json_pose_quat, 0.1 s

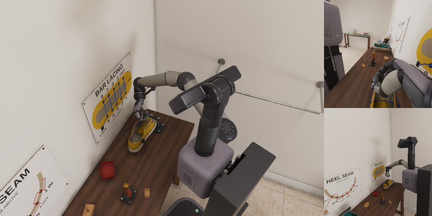R 446 -66 185, -70 0 -71, -12 98 12, 0, tips 15 33 91, 16 43 92, 6 38 52, -8 36 47. Base. Camera -161 426 1098, 48 -49 -73, -71 -71 0
{"arm": {"position": [0.446, -0.066, 0.185], "rotation": [0.378, 0.081, -0.922, -0.034], "gripper": 0.000, "thumb": [0.015, 0.033, 0.091], "index": [0.016, 0.043, 0.092], "middle": [0.006, 0.038, 0.052], "ring": [-0.008, 0.036, 0.047]}, "base": [0.000, 0.000, 0.000]}

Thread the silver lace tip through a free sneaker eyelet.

{"arm": {"position": [0.421, -0.091, 0.243], "rotation": [0.437, 0.070, -0.894, -0.077], "gripper": 0.001, "thumb": [0.019, 0.056, 0.073], "index": [0.022, 0.023, 0.072]}}
